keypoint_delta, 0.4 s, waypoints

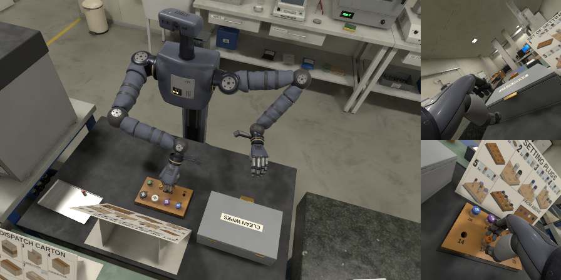R -111 1150 638, -2 100 -4, -45 -5 -89, 16, tips 14 32 124, 24 66 126, 5 61 124, -10 43 56, -22 42 51. L 265 1048 673, -5 70 -72, 4 72 69, 50, tips 15 -15 124, 21 -79 126, 4 -79 125, -12 -80 122, -27 -82 110. Base. Camera 2005, 5 77 63, 100 -6 0

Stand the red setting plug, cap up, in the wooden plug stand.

R500500500505501508497500494t500495501i500500500m501505501r500498508l500498505 L500500500500497497500503503t500499500i500500500m500500500r500500500l500500500 B500500500
